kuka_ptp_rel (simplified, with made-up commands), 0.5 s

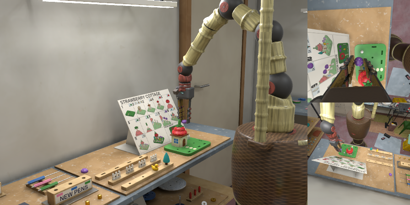R joints -3 13 37 93 -1 37 81, 565 23 143, 0 -1 -100, -98 -21 0, 31. Torso joints 260. Base. Camera -771 1320 645, 76 -61 -21, -63 -78 -1

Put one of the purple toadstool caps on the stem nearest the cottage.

PTP_REL {A1 -2.41, A2 2.95, A3 3.29, A4 0.32, A5 0.03, A6 -6.58, A7 2.38}
GRIP(26.5)
